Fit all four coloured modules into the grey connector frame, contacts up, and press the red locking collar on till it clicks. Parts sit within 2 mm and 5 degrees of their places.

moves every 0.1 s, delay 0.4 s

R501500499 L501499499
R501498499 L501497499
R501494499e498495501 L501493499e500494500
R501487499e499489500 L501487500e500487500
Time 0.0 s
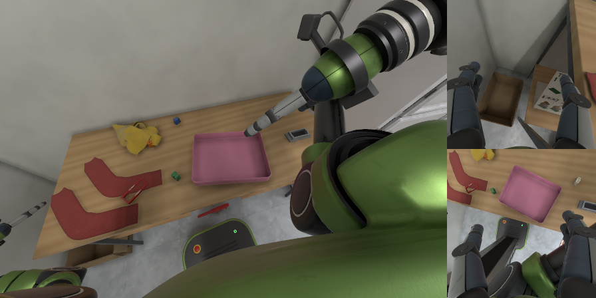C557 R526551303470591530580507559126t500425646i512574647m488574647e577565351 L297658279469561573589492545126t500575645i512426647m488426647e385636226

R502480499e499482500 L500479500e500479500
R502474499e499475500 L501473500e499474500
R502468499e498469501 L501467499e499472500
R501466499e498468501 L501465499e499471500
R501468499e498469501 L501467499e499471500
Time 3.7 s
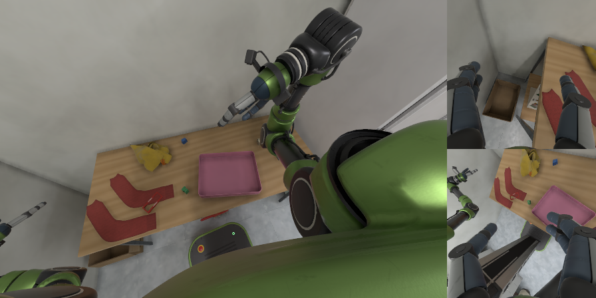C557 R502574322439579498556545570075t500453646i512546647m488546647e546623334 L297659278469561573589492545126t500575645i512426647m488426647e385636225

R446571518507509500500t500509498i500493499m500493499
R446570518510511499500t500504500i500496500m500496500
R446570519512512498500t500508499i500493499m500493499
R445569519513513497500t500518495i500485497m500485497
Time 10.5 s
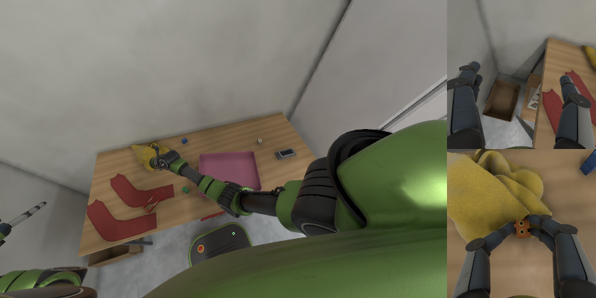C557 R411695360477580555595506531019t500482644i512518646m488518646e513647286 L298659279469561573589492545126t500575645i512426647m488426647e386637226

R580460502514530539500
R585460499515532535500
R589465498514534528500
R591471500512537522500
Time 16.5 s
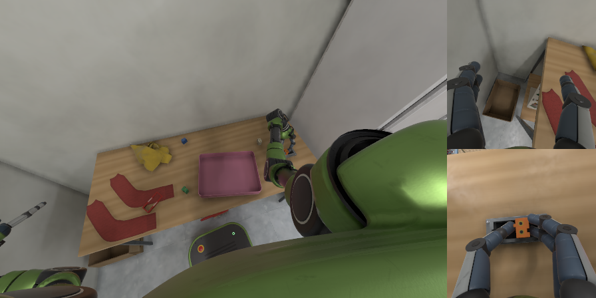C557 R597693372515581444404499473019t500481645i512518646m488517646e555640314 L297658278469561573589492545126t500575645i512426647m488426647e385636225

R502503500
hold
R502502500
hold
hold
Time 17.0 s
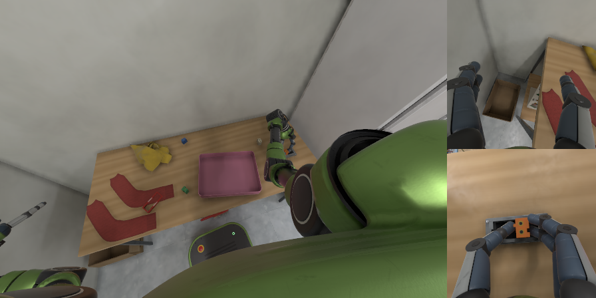C557 R597694372515581444404499473019t500481645i512518646m488517646e555640314 L297658278469561573589492545126t500575645i512426647m488426647e385636225

hold
R501499499t500508498i500492498m500493498
Rt500503499i500497499m500497499
R501498499t500499500i500501500m500501500
R500497499t500498500i500502500m500502500
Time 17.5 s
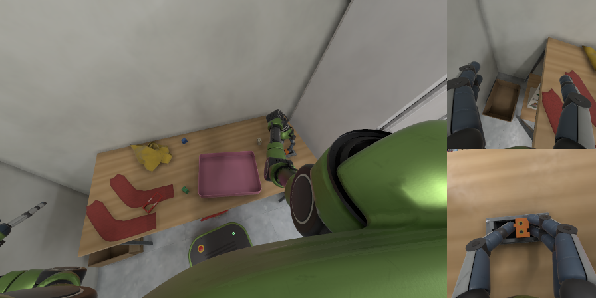C557 R597694373515582444404499473019t500481645i512518646m488517646e556640315 L297658278469561573589492545126t500575645i512426647m488426647e385636225

R500492499t500497500i500503500m500503500
R498487500502501498500t500496500i500504500m500504500
R492482502506503494500t500490500i500510500m500511500
R483480504512506488500i500510500
R472482507521511481500m500508500
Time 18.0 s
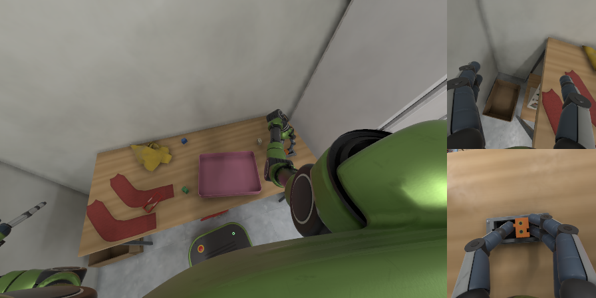C557 R597694372515581444404499473024t500479645i512520646m488519646e555640314 L297658278469561573589492545126t500575645i512426647m488426647e385636225

R463486509530514475500t500497500
R458491510538517475500
R457494510543517477500
R459496510547517484500
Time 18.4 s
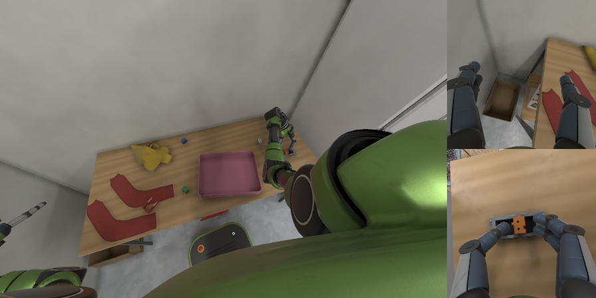C557 R593688374521585452403512479043t500469645i512530646m488529647e552642311 L297658278469561573589492545126t500575645i512426647m488426647e385636225

R461497509549516490500
R464497509550515499500
R465498508550514507500
R466498509548513516500
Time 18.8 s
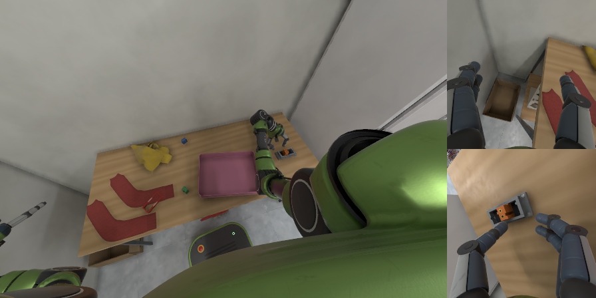C557 R580686378539591487409540509046t500468645i512531646m488531647e545648301 L297659278469561573589492545126t500575645i512426647m488426647e385636225

R466499509546513523500
R466499510541513531500
R464499511537512537500 L502499500
R461499513530513542500 L504499502
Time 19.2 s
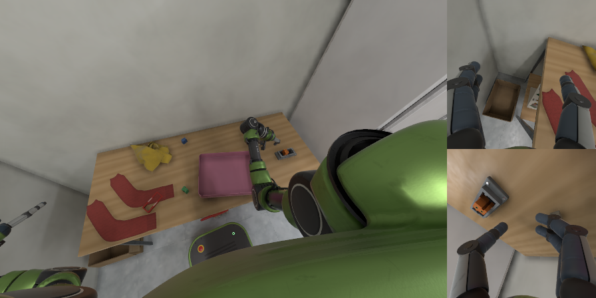C557 R568685383538587531412524542046t500468645i512531646m488531647e542653288 L297659278469561573589492545126t500575645i512426647m488426647e385636226

R458499514523514546500 L507501505500500501500
R453499517513516548500 L513502509501500502500
R449500519505517550500 L518504513501500503500
R445499522495519549500 L523505516501500504500
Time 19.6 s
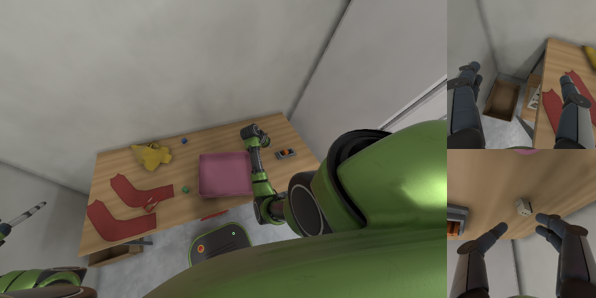C557 R557685387519578560418478553046t500468645i512531646m488531647e543655280 L297659279469561573589492545126t500575645i512426647m488426647e385636226

R441500523487521546500 L525505518501501504500
R438500524479524542500 L527505518502501504500
R436500525473527538500 L527504517502501504500
R435501525469529532500 L528503517502500505500
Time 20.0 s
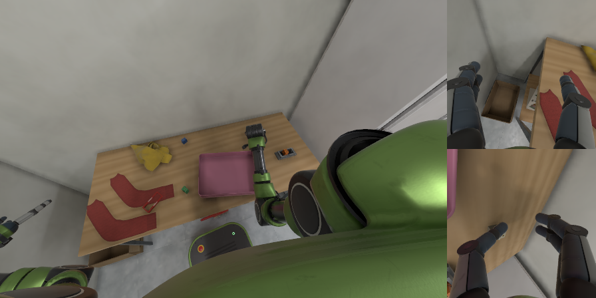C557 R539685394490569571458432560046t500468645i512531646m488531647e544654281 L302660282467559573589494545126t500575645i512426647m488426647e390640227

R434501525466531527500 L529502516502500505500
R434502525465533522500 L530501515502500505500
R435503525466534518500 L531500514502501504500
R440503523469534514500 L530499513502501504500
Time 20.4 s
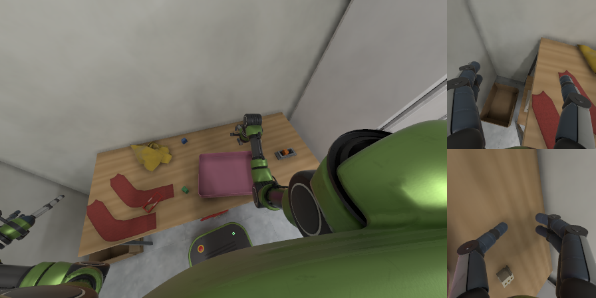C557 R518686401477578559508442581046t500468645i512531646m488531647e542649299 L310662288465557575590497544126t500575645i512426647m488426647e398645228

R447504520474531511500 L529499512502501503500
R459503514481524507500 L524499509502501503500
R472502509488517505500 L518498506
R485501504 L511498503
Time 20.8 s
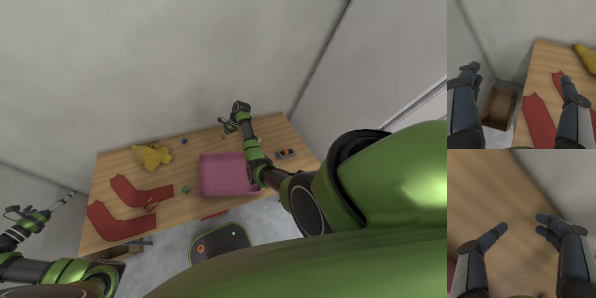C557 R497687409476590537549479585046t500468645i512531646m488531647e535637318 L319662292462553576590501544126t500575645i512426647m488426647e408649228

hold
R499499500499501501500
hold
hold
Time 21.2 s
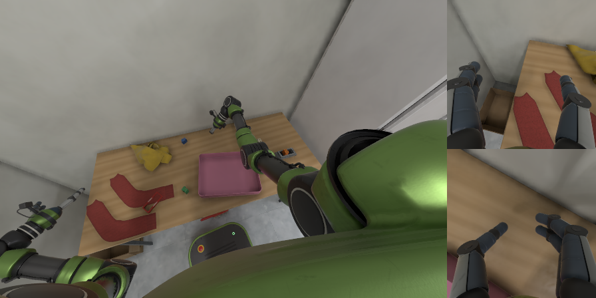C557 R487688413477594526567496574046t500468645i512531646m488531647e531630326 L325662295461551577590502544126t500575645i512426647m488426647e414651228

hold
hold
hold
R501499500 L501498499
